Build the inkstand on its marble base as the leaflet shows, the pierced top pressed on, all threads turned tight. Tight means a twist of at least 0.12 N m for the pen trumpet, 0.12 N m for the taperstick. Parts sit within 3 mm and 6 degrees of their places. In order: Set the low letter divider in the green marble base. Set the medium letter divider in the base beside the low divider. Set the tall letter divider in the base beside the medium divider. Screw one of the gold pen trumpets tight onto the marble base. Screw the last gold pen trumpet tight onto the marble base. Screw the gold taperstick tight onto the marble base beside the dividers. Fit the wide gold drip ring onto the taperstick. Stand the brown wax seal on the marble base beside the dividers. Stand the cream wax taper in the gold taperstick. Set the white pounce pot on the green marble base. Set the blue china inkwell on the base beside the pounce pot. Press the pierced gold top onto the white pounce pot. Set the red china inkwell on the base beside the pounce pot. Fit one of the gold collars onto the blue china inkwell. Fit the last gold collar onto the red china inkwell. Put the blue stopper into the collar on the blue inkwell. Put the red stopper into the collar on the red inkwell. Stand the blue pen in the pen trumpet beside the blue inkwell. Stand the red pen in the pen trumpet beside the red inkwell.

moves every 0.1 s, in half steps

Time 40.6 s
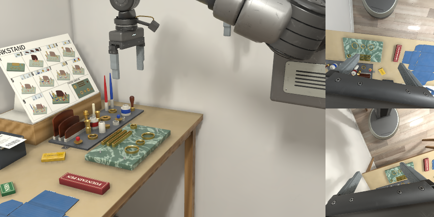C521 R555550550500600500447500415110e597462595 L471575518500600500447500415110e479494458

hold
B503500504
B512500515
B524501530
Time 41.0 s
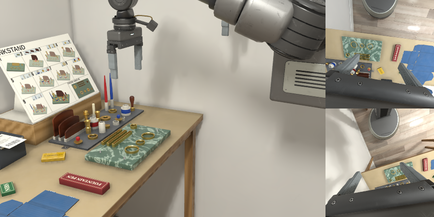C521 R551550550499600500450500414110e594462595 L469574516499600500450500414110e477494457

R490502500 L490504500 B535501545
L486508500 B544502555
L489506496 B552503565
L497502495 B557504572
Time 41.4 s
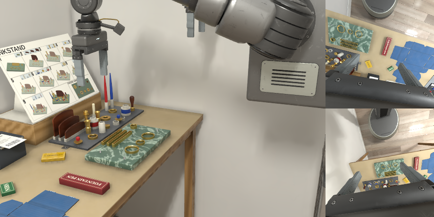C521 R519550548500600500465500406110e558462599 L444575500500600500466500406110e465494445

B559504574
B559504573
B555504569
R498500498 B549503562
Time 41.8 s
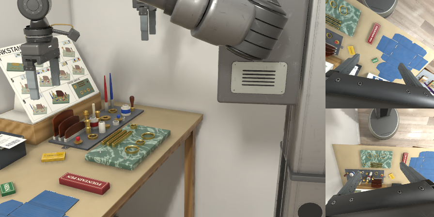C521 R486551539500600500484500401110e509462596 L422575477500600500484500401110e452494424

R504498499 B542502552
B533502539
L508494503 B522501527
B509501512
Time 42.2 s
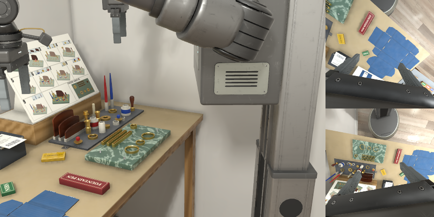C521 R465551529500600500497500400110e481462589 L409575459500600500497500400110e446494412

R510498504 L507496507 B499501508
R511498506 B492500518
R508498501 L506496499 B486500533
B481500546
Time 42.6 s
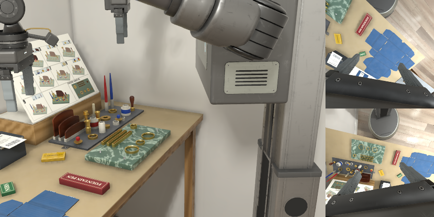C521 R468551525500600499503499400110e479462586 L415574452500600500503500400110e452494408

R500498490 B476499558
L503500494 B472499569
B469498575
L506496501 B468498578
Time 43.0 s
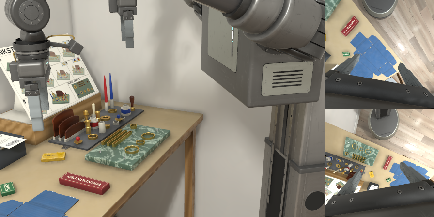C521 R474550507500600500522500403110e473462571 L437575425500600500522500403110e480494390

L504496501 B467498579
R500500500 B467498578
B468498577
B471498570
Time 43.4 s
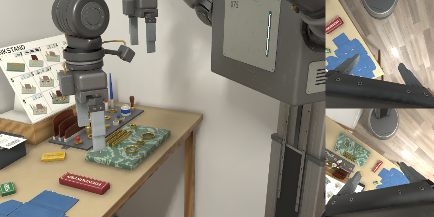C521 R485550490500600500543500410110e471462552 L467574402500600500543500410110e517494377

B475498560
L497500504 B479499549
B485499536
B491499522
